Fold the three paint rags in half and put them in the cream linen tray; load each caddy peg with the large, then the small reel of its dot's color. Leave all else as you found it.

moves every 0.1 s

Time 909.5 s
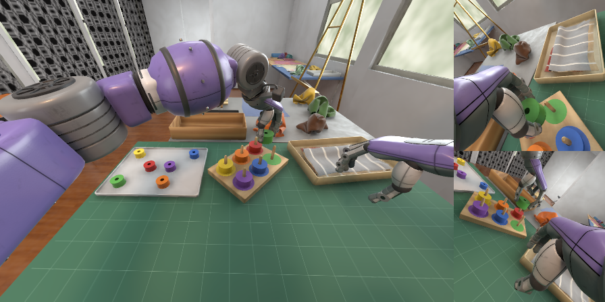C537 R566565302493598516464482592060t515509625i521584625m504584625r487585622e624532212 L531566349500600500428500431040t514483625i524429625m506426625r490457556e448527296 E500537

L521505498
L515506498
L509505499
hold
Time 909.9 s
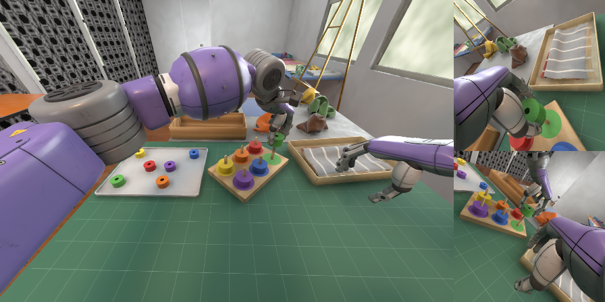C537 R566565302493598516464482592060t515509625i521584625m504584625r487585622e624532212 L538568348501600500428500431040t514483625i524429625m506426625r490457556e454529296 E500537

hold
hold
hold
hold
L500502500
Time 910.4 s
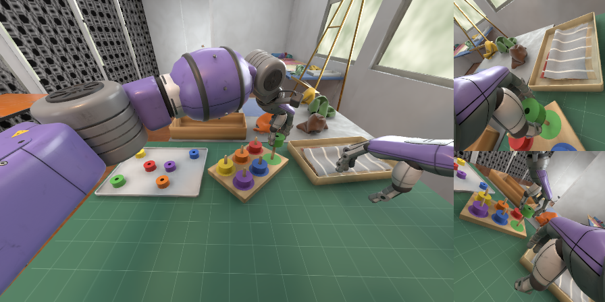C537 R567565302493598516464482592060t515509625i521584625m504584625r487585622e624532212 L538568348501600500428501431040t514483625i524429625m506426625r490457556e454529296 E500537

L501503500500500501500
L501505500
L500506500t502484497
L500506500
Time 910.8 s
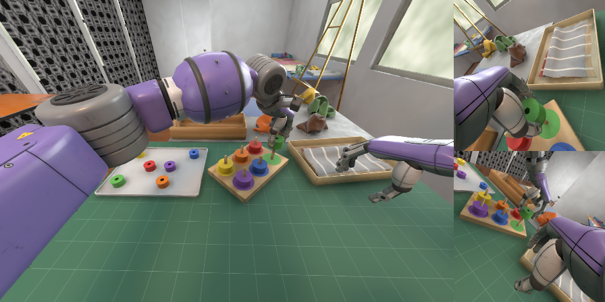C537 R567565302493598516464482592060t515509625i521584625m504584625r487585622e624532212 L538570348500600500428500431040t515483624i524429625m506426625r490457556e455530296 E500537

L500506500
L500505499
L500505500
L500506500
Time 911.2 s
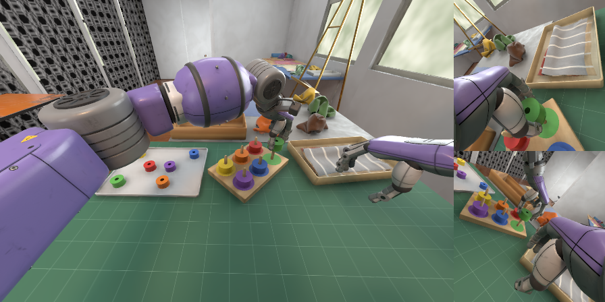C537 R567565302493598516464482592060t515509625i521584625m504584625r487585622e624532212 L538573348500600500428500431040t515482624i524428625m506426625r490457556e455531296 E500537

L500507499
L500506499
L500505499
L500506499
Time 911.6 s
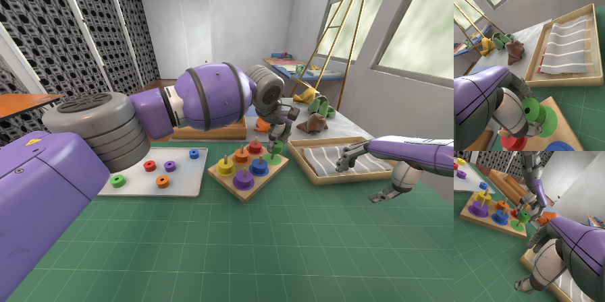C537 R567565302493598516464482592060t515509625i521584625m504584625r487585622e624532212 L538575348500600500428500431040t515482624i524428625m506426625r490457556e454532296 E500537

L500506499
L500506499
L500506499
L500506499
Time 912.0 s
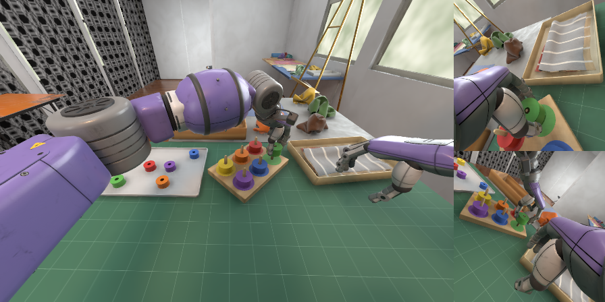C537 R567565302493598516464482592060t515509625i521584625m504584625r487585622e624532212 L538578348500600500428500431040t515482624i524428625m506426625r490457556e454534296 E500537

L500506499
L500506499
L500506499
L500506499e501499501
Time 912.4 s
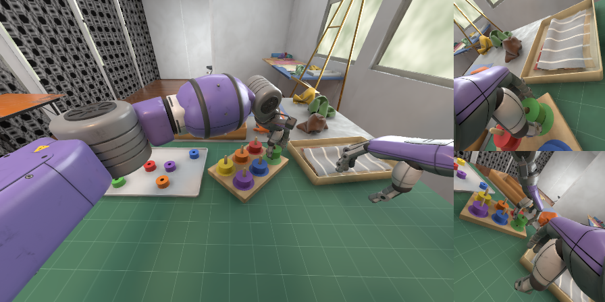C537 R567565302493598516464482592060t515509625i521584625m504584625r487585622e624532212 L538580348500600500428500431040t515482624i524428625m506426625r490457556e454535297 E500537

L500506499
L500505499
L500506499
L500506499
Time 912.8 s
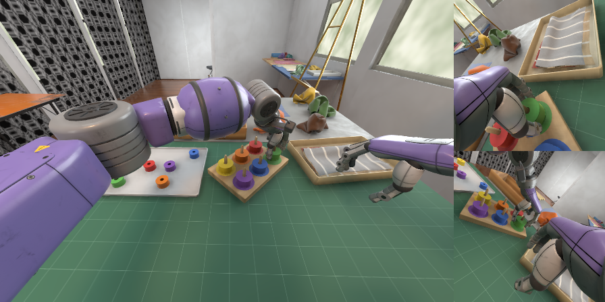C537 R567564302493598516464482592060t515509625i521584625m504584625r487585622e624532212 L538582348500600500428500431040t515482624i524428625m506426625r490457556e454535297 E500537

L500506499
L500505499
L500505500
hold
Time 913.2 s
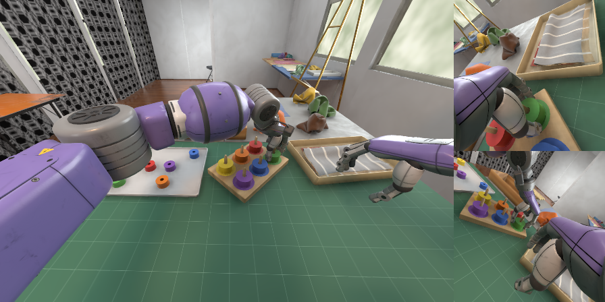C537 R567564302493598516464482592060t515509625i521584625m504584625r487585622e624532212 L538584348500600500428500431040t515482624i524428625m506426625r490457556e454537297 E500537

hold
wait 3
L500500499t500484497m501509497
hold
hold
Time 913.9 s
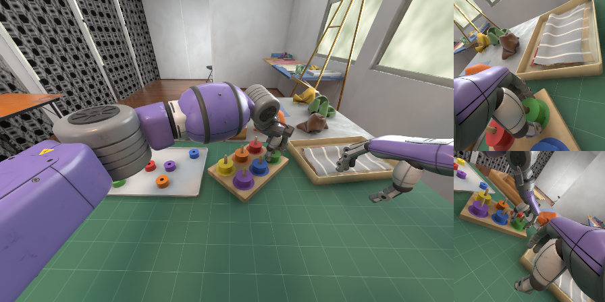C537 R567564301493598516464482592060t515509625i521584625m504584625r487585622e624532212 L538584348500600500428500431040t514482624i524428625m507426625r490457556e454537297 E500537

Lt501489498i499505499m500507498
Lt501497500i500502500m500502500
Lt501501500i500499500m499500500
Lt501501500i500499500m500499500
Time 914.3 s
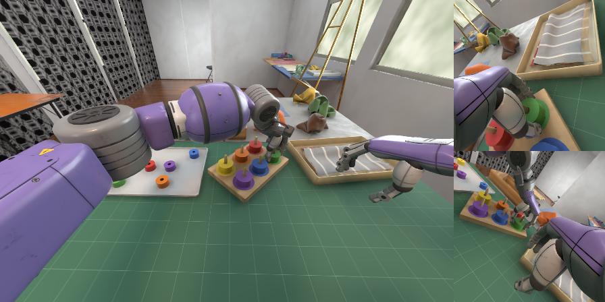C537 R567564301493598516464482592060t515509625i521584625m504584625r487585622e624532212 L538584348500600500428500431043t514484624i524427625m506425626r490457556e454537297 E500537

L500500499t500502500i500498500m500498500
Lt500502500i500498500m500498500
Lt500506500i500493500m500494500r500501502
Lt501506500i500490500m500492500r500501505
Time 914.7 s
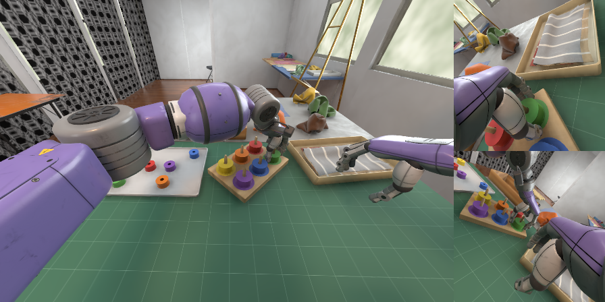C537 R567564302493598516464482592060t515509625i521584625m504584625r487585622e624532212 L538584348500600500428500431052t514488624i524422625m507420626r490457557e454537297 E500537

Lr500501505
Lm500497500r500501505
Lr500501505
Lr500501504
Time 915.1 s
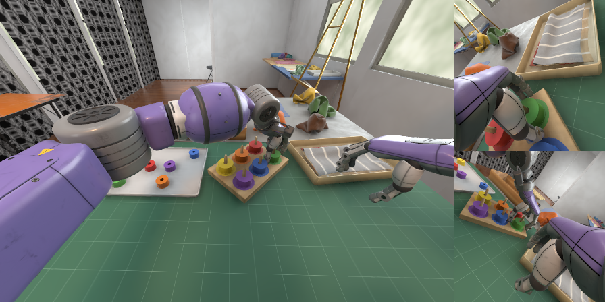C537 R567564302493598516464482592060t515509625i521584625m504584625r487585622e624532212 L538584348500600500428500431060t515491624i524416625m507415626r490459564e454537297 E500537

Lr500501503
hold
hold
L500494500
L500488500
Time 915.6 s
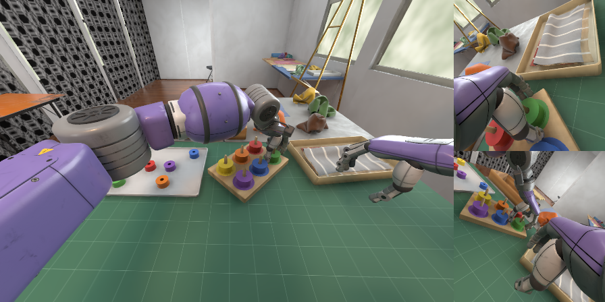C537 R567564301493598516464482592060t515509625i521584625m504584625r487585622e624532212 L538584348500600500428500431060t515491624i524416625m507415626r490460566e454536297 E500537

L500482500500501500500
L499477500
L496471501
L491468501
